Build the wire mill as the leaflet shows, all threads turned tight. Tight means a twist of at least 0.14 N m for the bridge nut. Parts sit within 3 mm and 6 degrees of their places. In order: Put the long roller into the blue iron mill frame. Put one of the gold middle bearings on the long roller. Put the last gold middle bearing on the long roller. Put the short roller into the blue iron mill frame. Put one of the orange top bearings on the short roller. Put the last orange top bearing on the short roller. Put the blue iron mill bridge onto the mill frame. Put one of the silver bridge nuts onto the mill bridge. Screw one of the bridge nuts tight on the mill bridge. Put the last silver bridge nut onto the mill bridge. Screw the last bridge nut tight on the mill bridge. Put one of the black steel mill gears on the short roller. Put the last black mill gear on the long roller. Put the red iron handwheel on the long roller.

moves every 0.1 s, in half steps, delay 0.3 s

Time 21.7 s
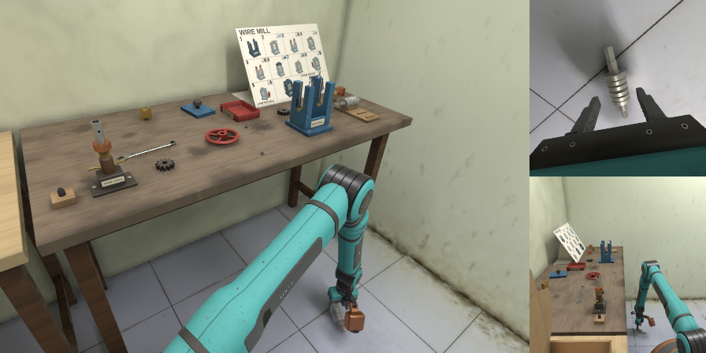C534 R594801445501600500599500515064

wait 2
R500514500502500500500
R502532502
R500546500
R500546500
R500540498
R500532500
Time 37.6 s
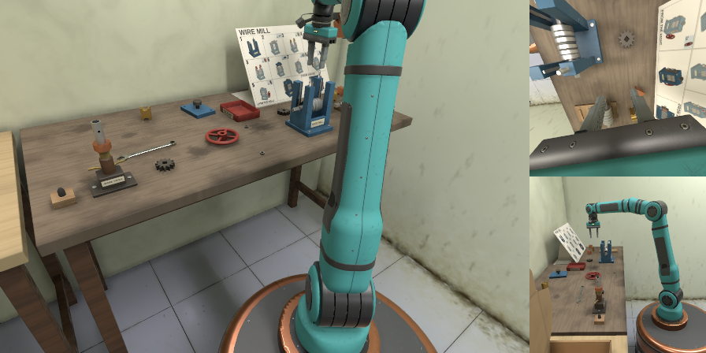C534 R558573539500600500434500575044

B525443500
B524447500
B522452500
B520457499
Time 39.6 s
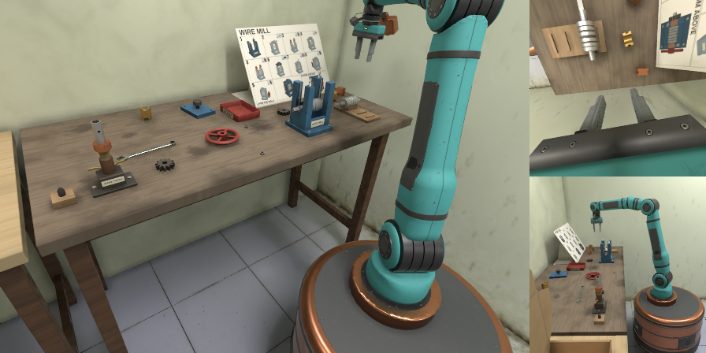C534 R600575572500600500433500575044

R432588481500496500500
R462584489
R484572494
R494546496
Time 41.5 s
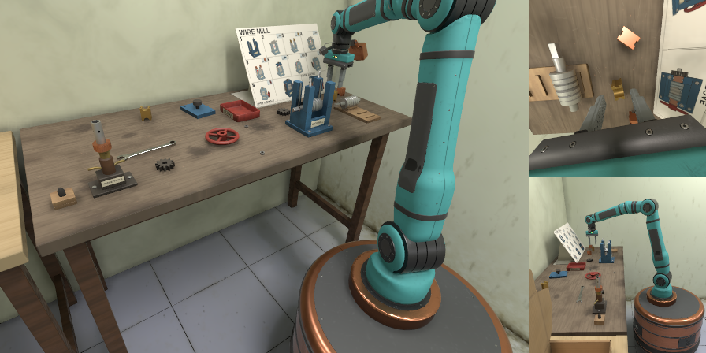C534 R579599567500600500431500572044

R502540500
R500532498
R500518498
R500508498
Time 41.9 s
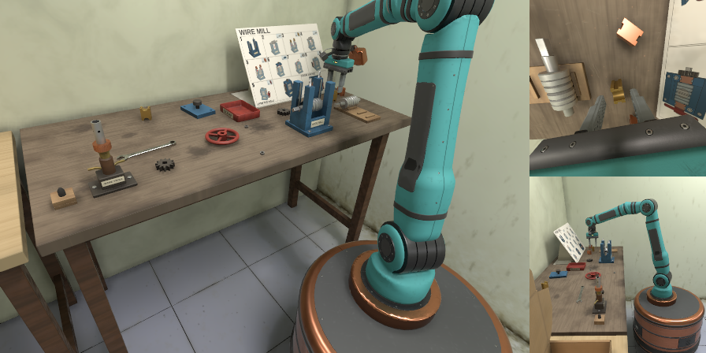C534 R580606568500600500431500572044

hold
R500500498500500500460
R500498498500500500460
R500498498500500500471
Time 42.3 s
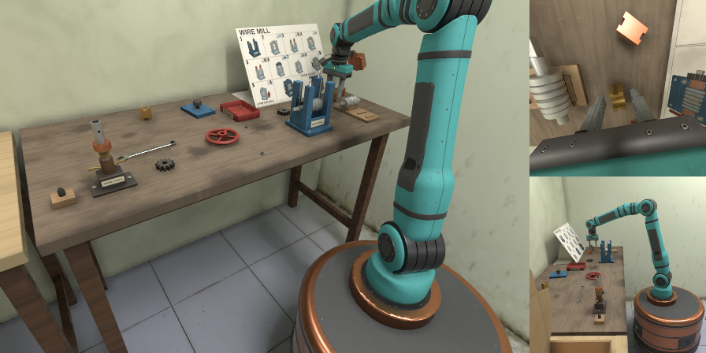C534 R580609568500600501431500572044

hold
hold
hold
R500470498500494500500
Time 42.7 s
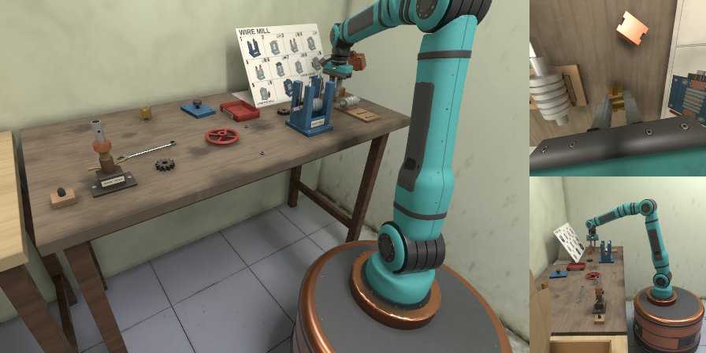C534 R580610568501600501431500572021

R498438494500484500500
R494400482500466500500
R487376464500450500500
R479368440500438500500
R470368419500432500500
R462380399500428500500
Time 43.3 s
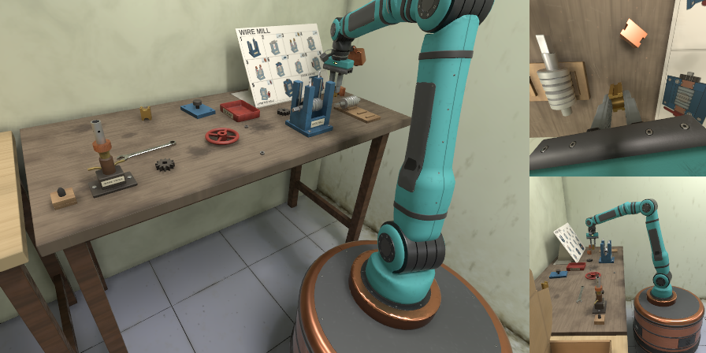C534 R579600566501600500423500564021

R456392385500428500500
R451404375500426500500
R449414369500426500500
R449424363500426500500
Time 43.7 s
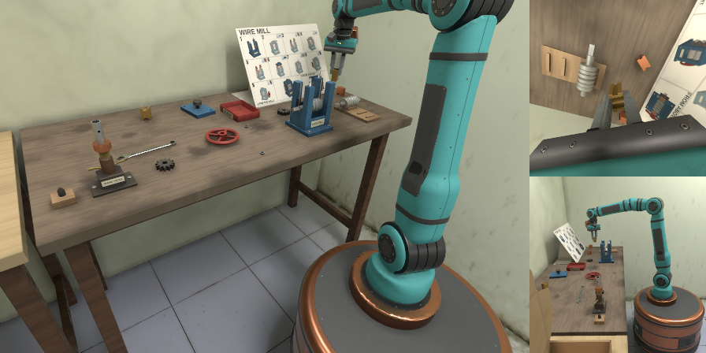C534 R574580554501600501405500531021

R447432361498428500500
R447444363498430502500
R449458367498434502500
R455482381500440502500
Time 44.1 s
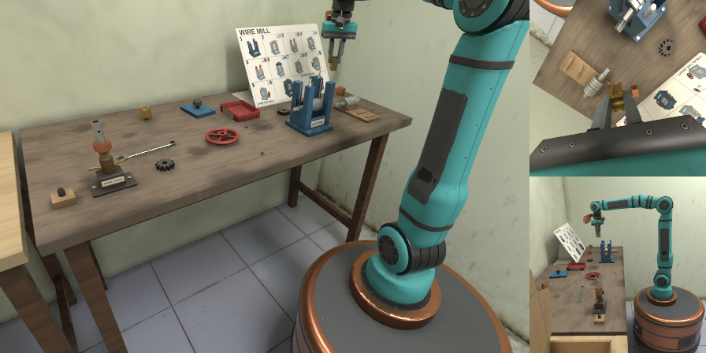C534 R566567533501600501401501490021

R462506401500448500500
R475532433500462500500
R485546462498476500500
R494538484
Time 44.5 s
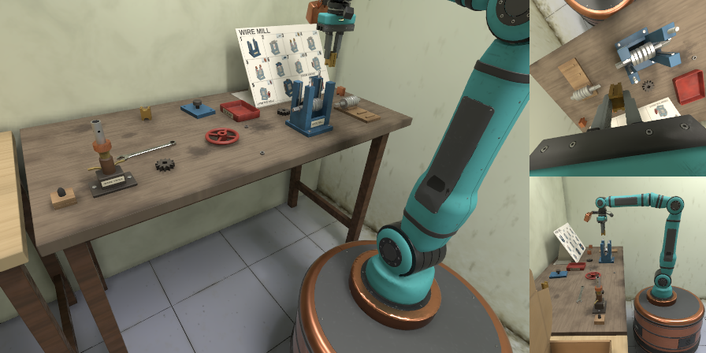C534 R558561512500600501411501454021

hold
hold
hold
hold
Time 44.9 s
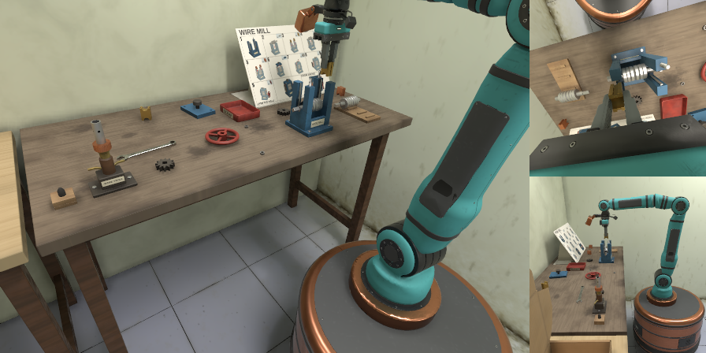C534 R556567506500600501418501442021

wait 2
R502500498
R500506498
R500516498
R500524498
R500528498
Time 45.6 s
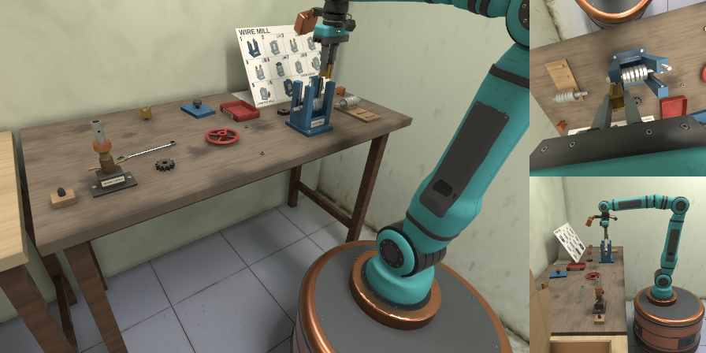C534 R556568506500600501418501442021

R500534498
R502548498
R502560498
R502568498
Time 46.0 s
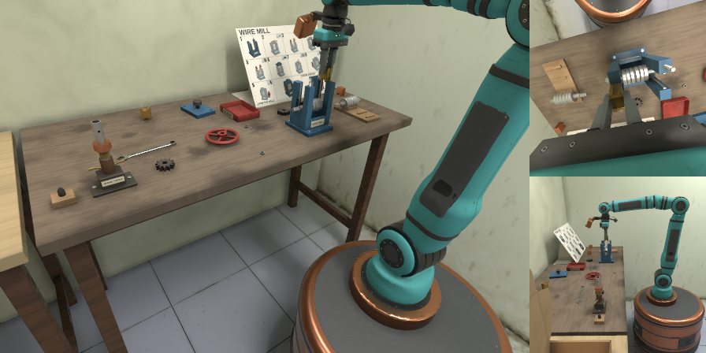C534 R555572506500600501418500442021

R500568498
R500558498
R500546498
R502528498
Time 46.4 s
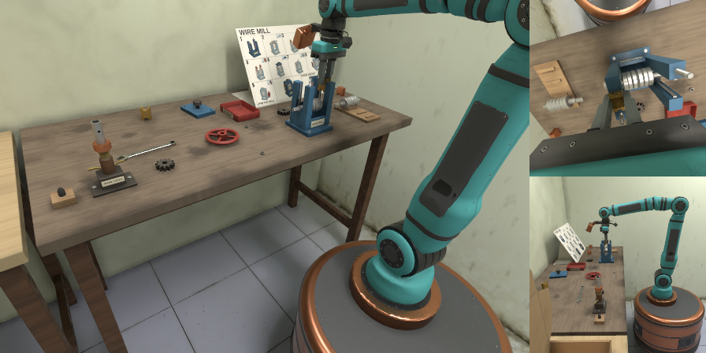C534 R555582506500600501418501442021

hold
hold
hold
R500498498500500500510
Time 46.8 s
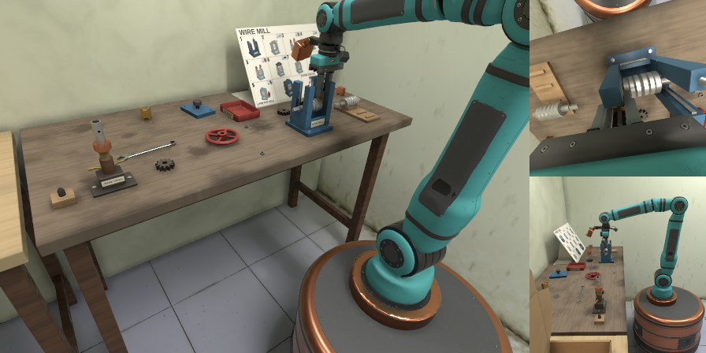C534 R555589506500600501418501442021

R500498498500500500506
hold
hold
R502498498
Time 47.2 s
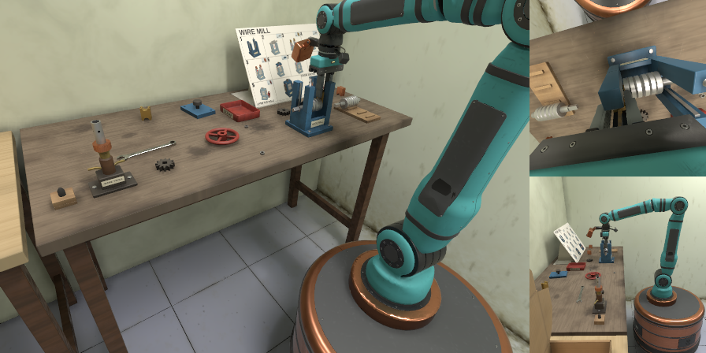C534 R555589506500600501418501442030

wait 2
R502468498
R500436498
R500394498
R494368494
R476358483
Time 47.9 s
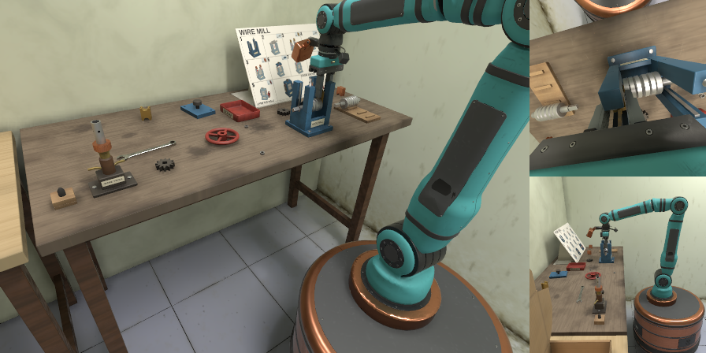C534 R555588506500600501418501442027

R449366467500500500517
R413404446
R385448430
R366494421
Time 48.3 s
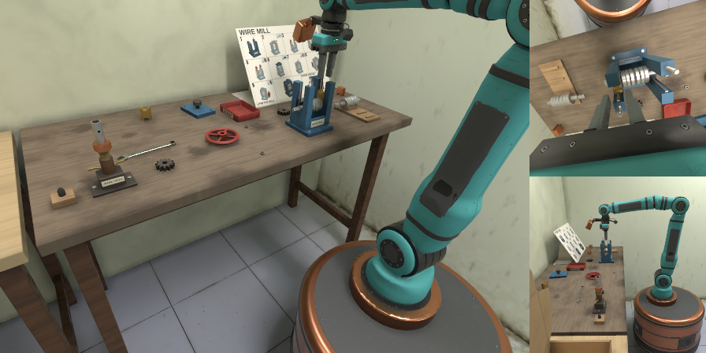C534 R553568504500600501418501442027

R358522423
R351536433
R345542447500498502500
R339540463500490502500
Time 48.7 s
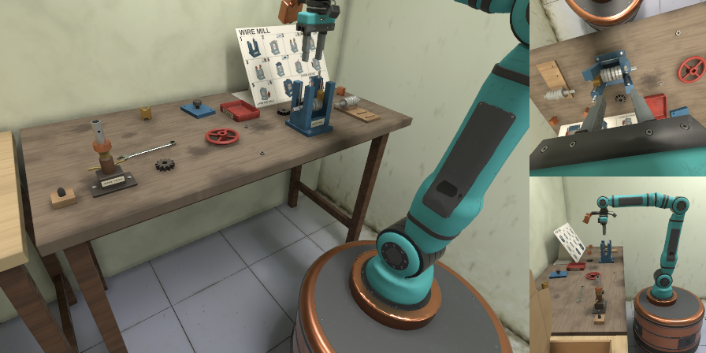C534 R536559494501600501418501442044

R337540477500478502500
R336536489498466502500
R334534499498456502500
R334532507498452502500
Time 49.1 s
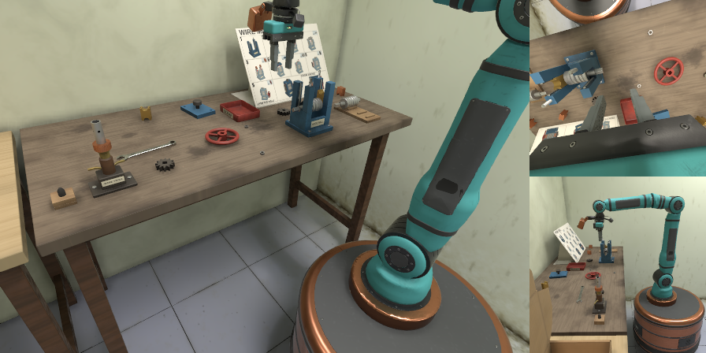C534 R511565486501600502420501440044

R334530515500450502500
R334528521500450502500
R336526525500448500500
R337526529500448500500
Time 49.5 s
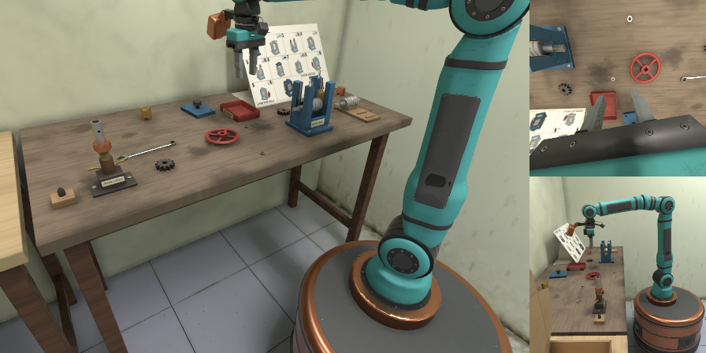C534 R485571486500600501436501423044

R337526531500448500500
R339528533500450502500
R341530533500450502500
R343534533500450502500
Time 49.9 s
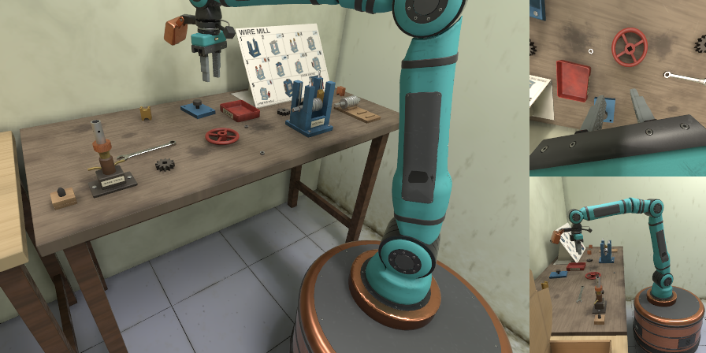C534 R458575491501600501460501408044

R345538533500450500500
R351544533500452500500
R363552531500454500500
R384560524500460502500
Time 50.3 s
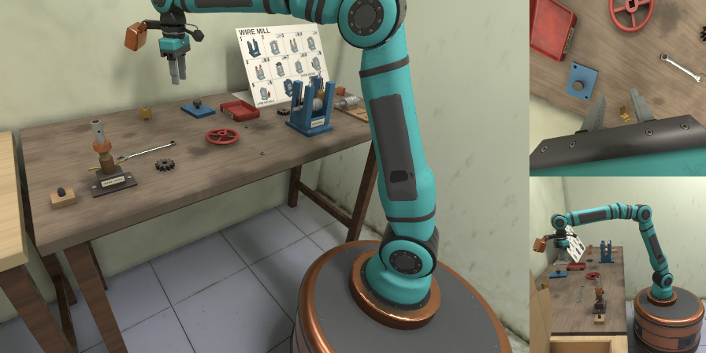C534 R432580496500600501488501401044

R410564518500466502500
R444564511500478502500
R472558505500486500500
R490540500
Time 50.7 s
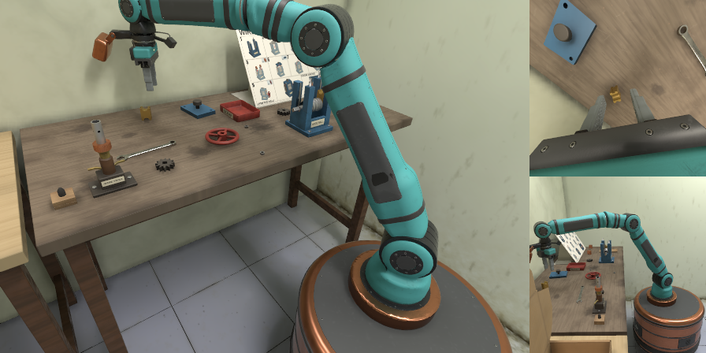C534 R410589501500600501513501401044

hold
hold
R502498500
hold
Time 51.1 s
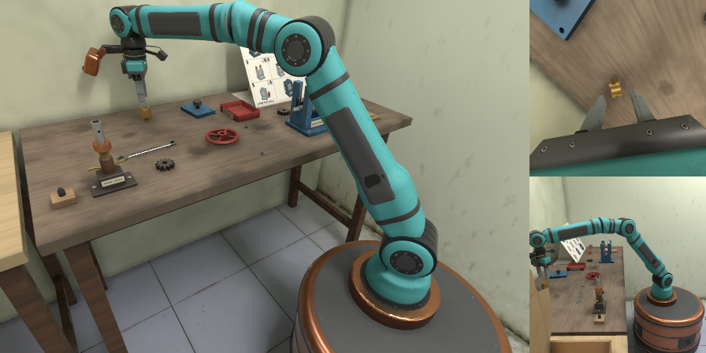C534 R404598502500600501521501402044

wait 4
R504496498
hold
hold
hold
R502514504498502502500
R502530508498504502500
R502544508
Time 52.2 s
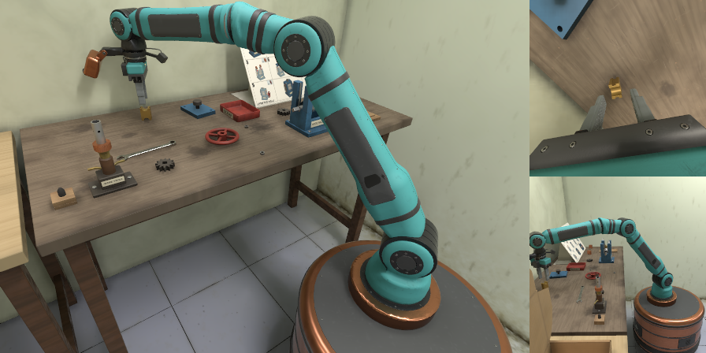C534 R405599502500600501521501402044

R502546504
R502540500
R502530498
R502518498
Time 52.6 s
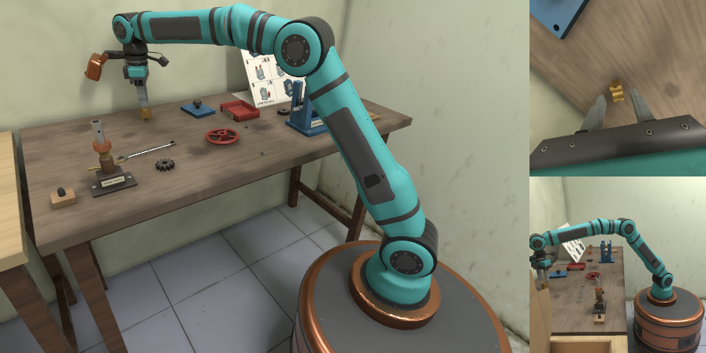C534 R405604503500600500519500402044

hold
hold
R502498500500500500460
R502496500500500500460
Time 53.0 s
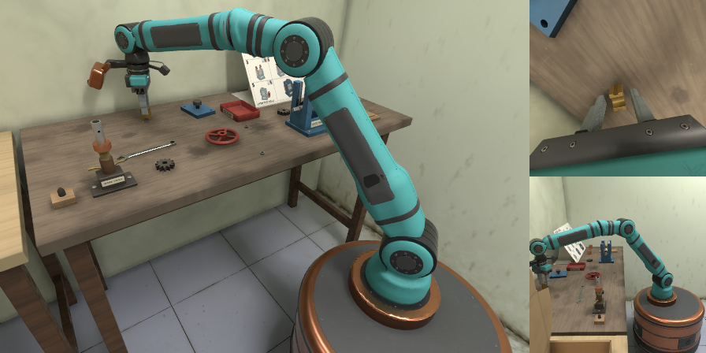C534 R405609503500600500519500402044

R502496500500500500463
R502496498
hold
hold
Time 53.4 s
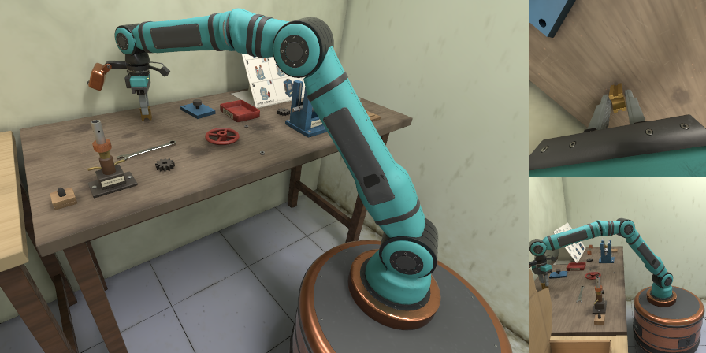C534 R405609503500600500519500402021

R510468498500504500500
R520440498500508500500
R552414495500516500500
R586404490500524500500
R618406488500532500500
R636412485500536500500
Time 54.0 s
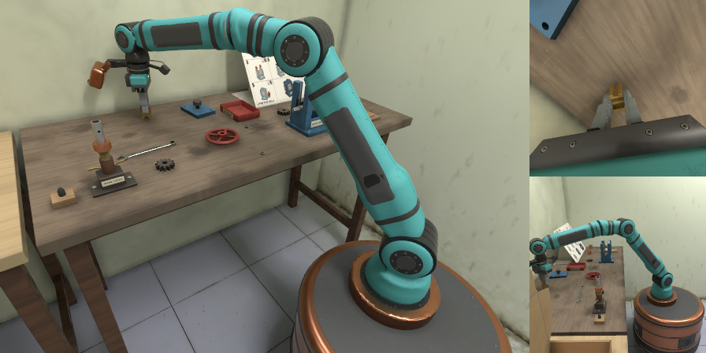C534 R406605503500600500517500401021

R646422485500538500500
R652430485500538500500
R656434485500538500500
R656438485500538500500
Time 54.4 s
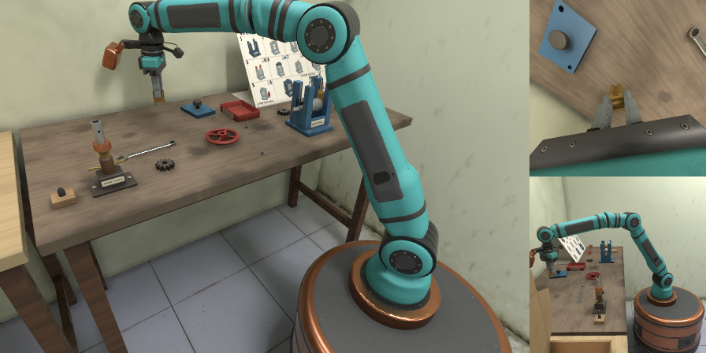C534 R424591502499600500500500400021

R658440485500538500500
R658442485500536498500
R660444485500536498500
R660446485500536498500
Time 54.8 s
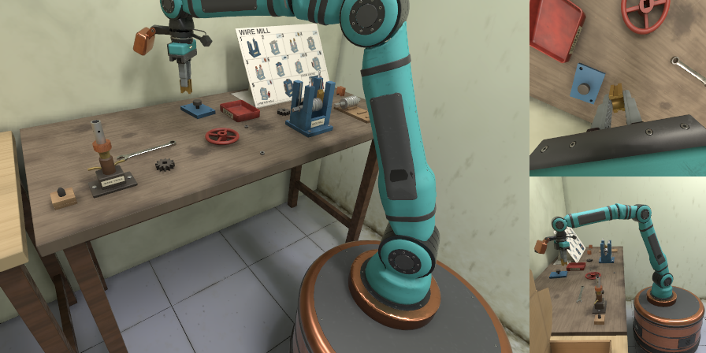C534 R449581500499600499478499402021

R660448485500538500500
R660450485500538500500
R660452485502538500500
R662454485502538498500
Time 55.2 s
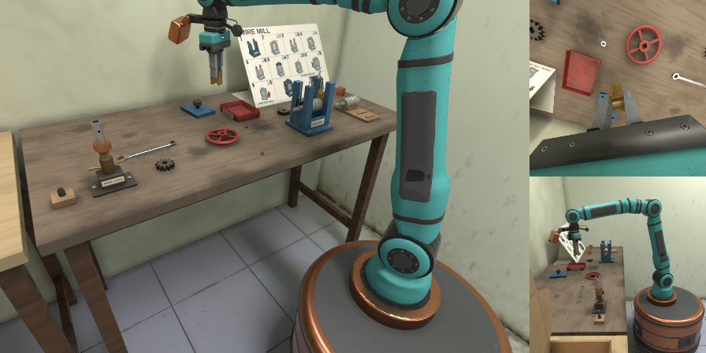C534 R474572498499600499459499409021

R662456485500538498500
R662460485500538498500
R658468487500536498500
R652478487500534498500
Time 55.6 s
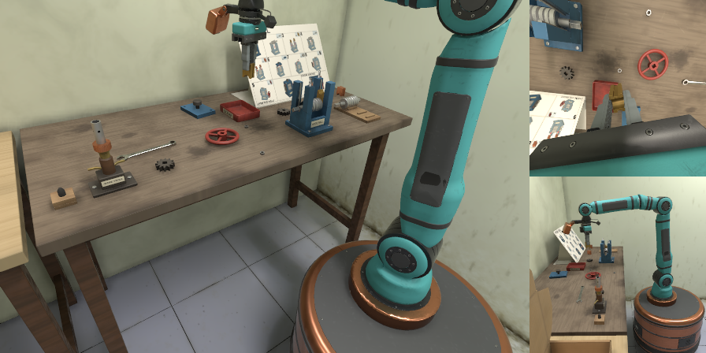C534 R500565495499600500440499420021

R634492487500530498500
R614508490500526500500
R578528492502518500500
R546540497502512498500
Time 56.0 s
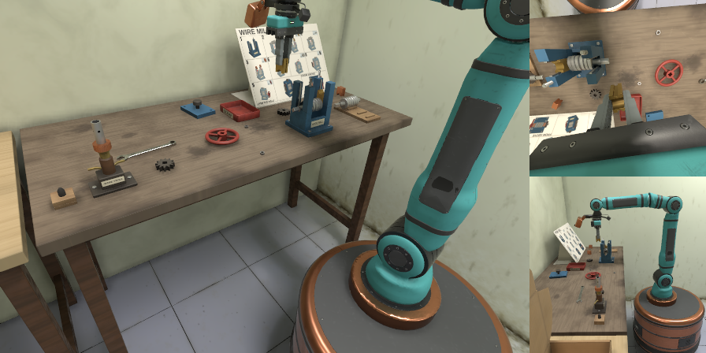C534 R525561493499600500425499434021

R520534498
R508518500
R504504498500500500500
hold
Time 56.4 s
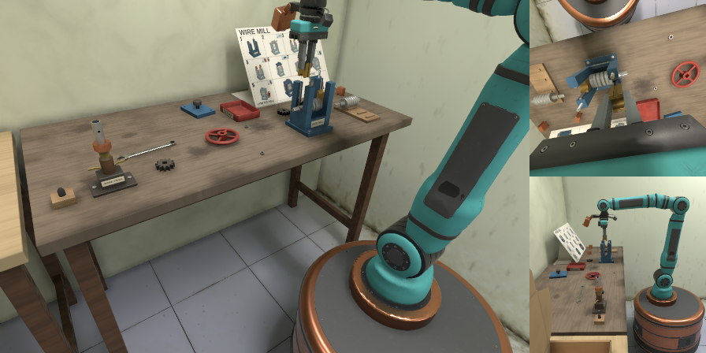C534 R537566492499600500418500442021

hold
hold
hold
hold
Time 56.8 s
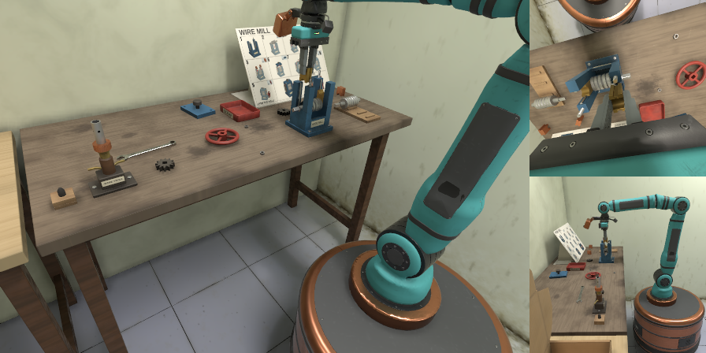C534 R537567492500600500418500442021

R500496498
hold
R500498498
R500498498
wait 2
R500500498
R500504498
R500514498
R500522498
R502530498
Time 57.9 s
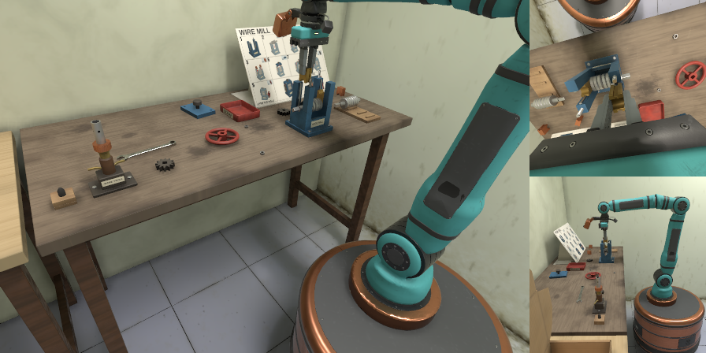C534 R537568492500600500418500442021

R502534498
R502546498
R502558498
R502568498
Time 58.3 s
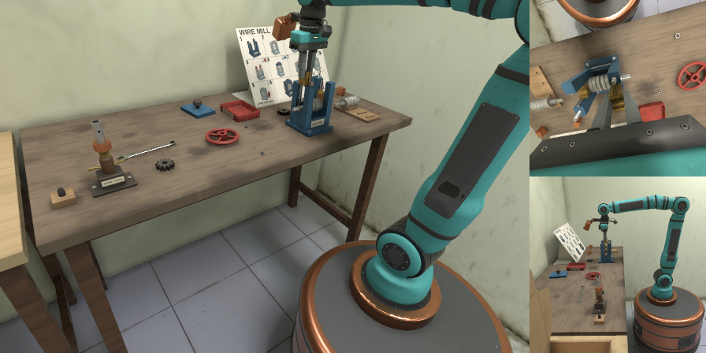C534 R537572492500600500418500442021

R500568498
R500558498
R500546498
R502528498
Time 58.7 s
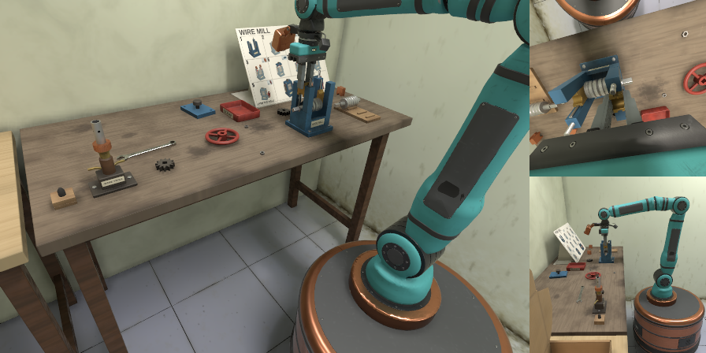C534 R537581492500600500418500442021

hold
hold
hold
hold
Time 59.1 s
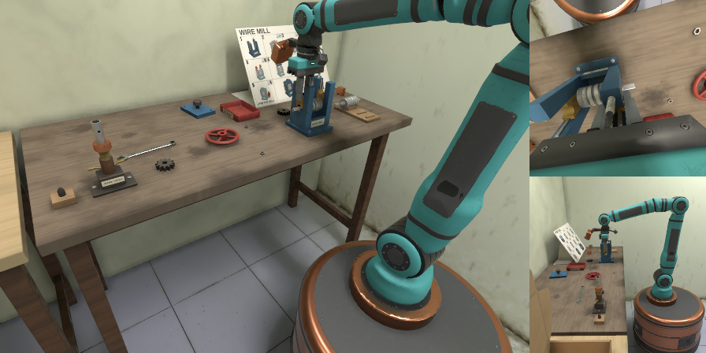C534 R537589492500600500418500442021

hold
R502498500500502500510
R502498500500502500506
hold
R500498498500500500500
hold
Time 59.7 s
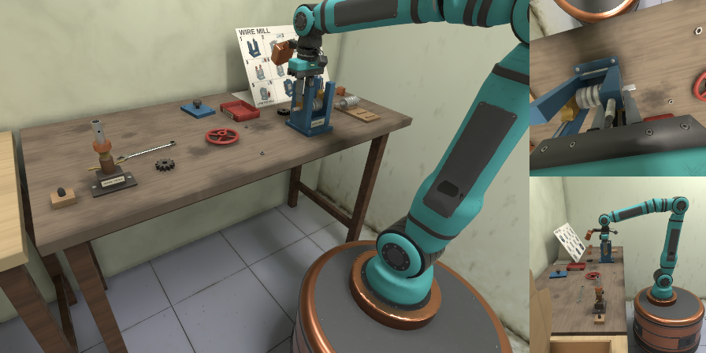C534 R537589492500600500418500443031

hold
R502498498
R502494498
R502472498
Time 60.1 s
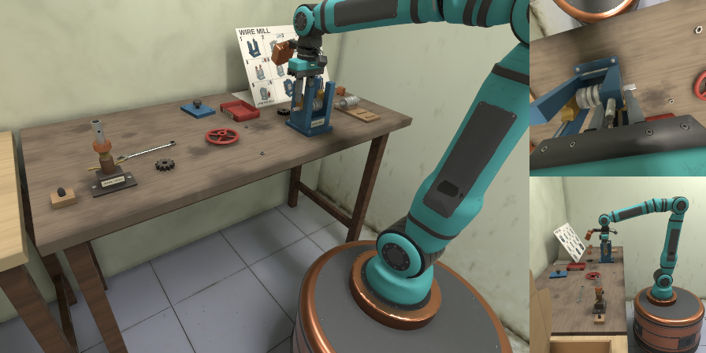C534 R537589492500600500418500443027

R502442498
R502406500500504500500
R506380502500512500500
R520368518500530500500
R541372535500548500537
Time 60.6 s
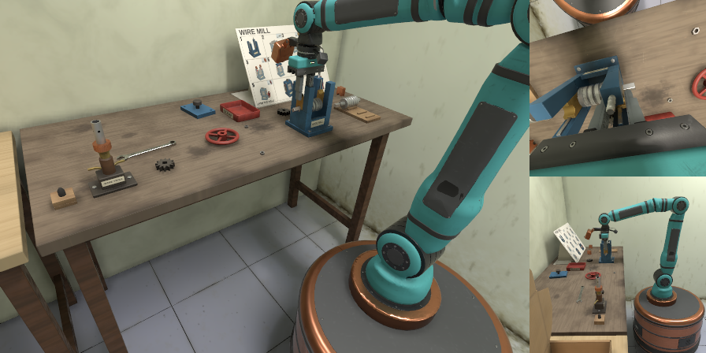C534 R537584492500600500418500443027

R569402563500562500500
R592436584500570500500
R608474598500572500500
R614502604500572498500
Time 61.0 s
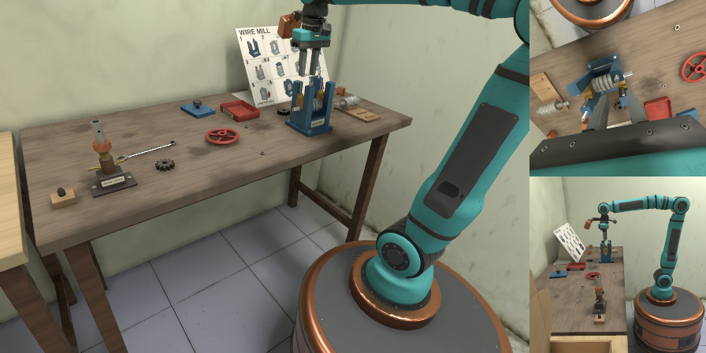C534 R541564496500600500409500458053

R614522604500572498500
R614534604500572498500
R612546604502572498500
R610556602502572498500
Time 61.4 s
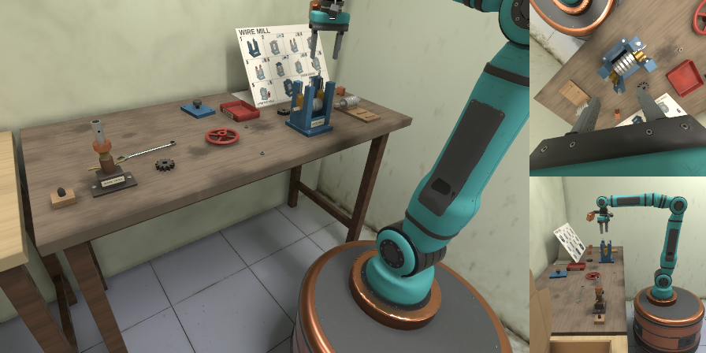C534 R557560511499600500400499496064

R606570596502572498500
R598582590500572498500
R586594578500570498500
R571602565500566498500
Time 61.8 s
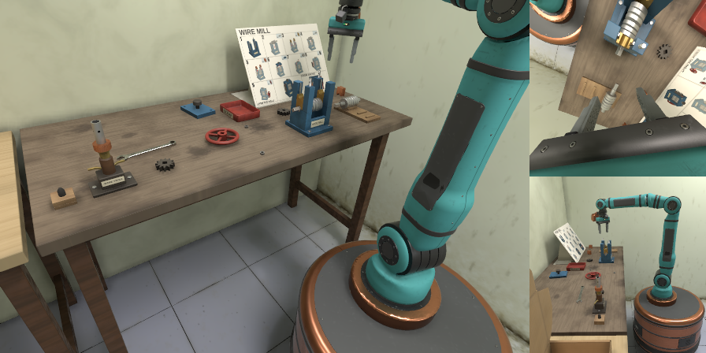C534 R574567528499600500407499536064

R551604545502558498500
R533600527502548498500
R516586514502534498500
R508568504500520500500
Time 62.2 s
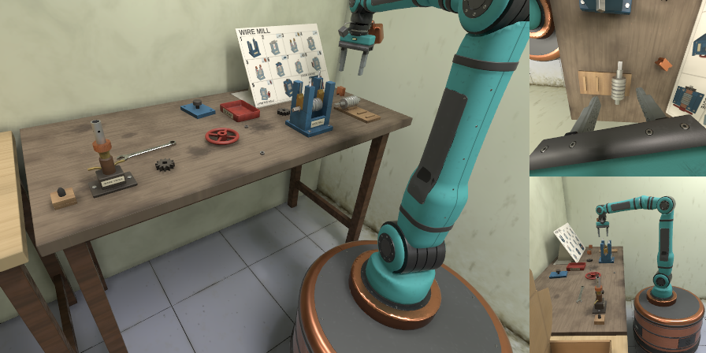C534 R587582541499600500427500569064

R504544500500510500500
hold
hold
R500500498
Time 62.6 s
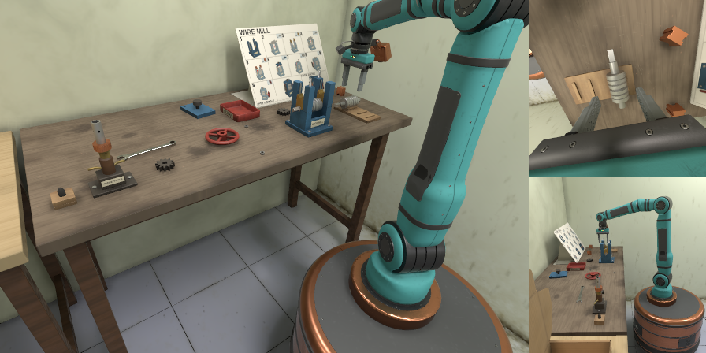C534 R591596543500600500442500581064

hold
hold
hold
R500512500
R502526502
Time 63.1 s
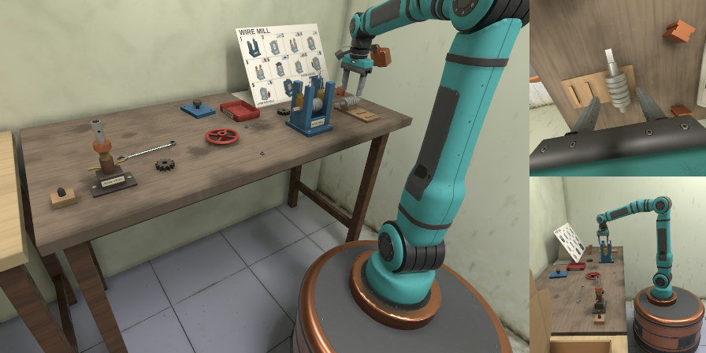C534 R591598544500600500442500582064

R502544502
R502550502
R500548500
R500540498
R500526498
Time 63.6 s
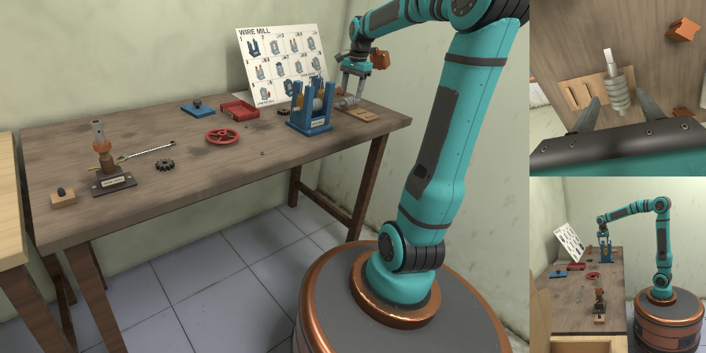C534 R591602544500600500442500582064

hold
hold
R500500498500500498460
R500498498500500498460
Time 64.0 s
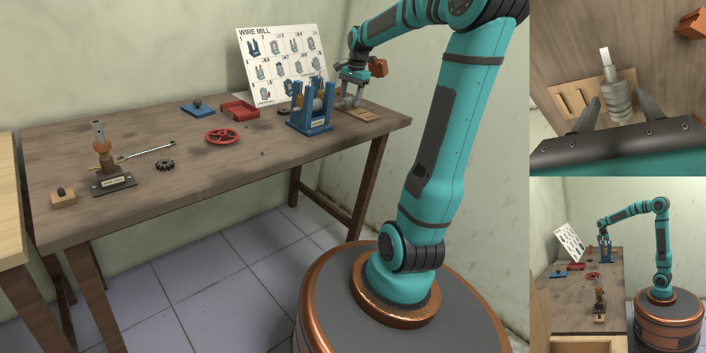C534 R591609544500600500442500582064

R500498498500500500460
R500498498502500500490
R500498498502500500490
R500498498500500500490
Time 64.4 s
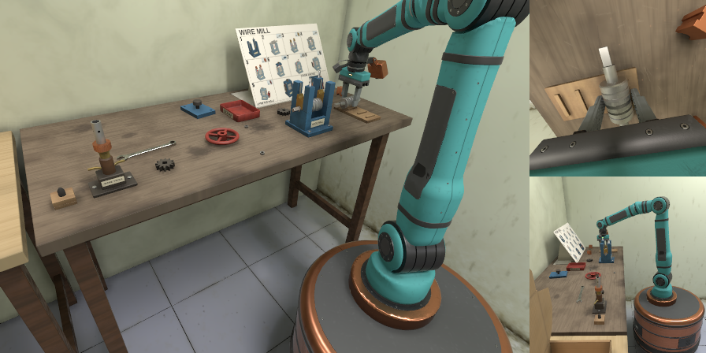C534 R591609544501600500442501582043

hold
hold
hold
hold
